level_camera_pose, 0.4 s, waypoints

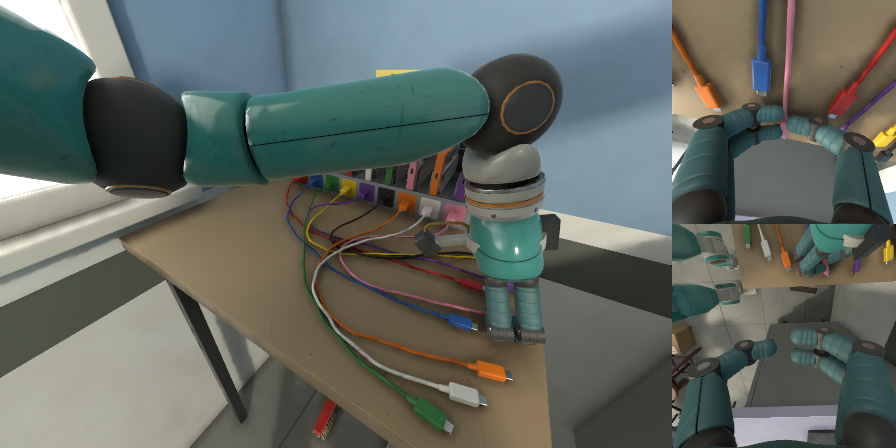R 222 94 70, -1 100 0, 53 0 85, 13, tips 0 -16 130, 12 15 130, -12 15 130. L 195 250 183, 27 95 -14, 32 5 94, 2, tips 0 11 129, 12 -8 129, -12 -8 131. Base. Head 29 32. Camera 252, 0 53 85, 100 0 0
R556524267499600500553500585013t500500500i500500500m500500500 L549562296527595486532505594002t500500500i500500500m500500500 B500500500 E500500

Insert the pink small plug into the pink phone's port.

R556524267499600500553500585014 L548561296527595486532505594000t500485490i500510495m500514492
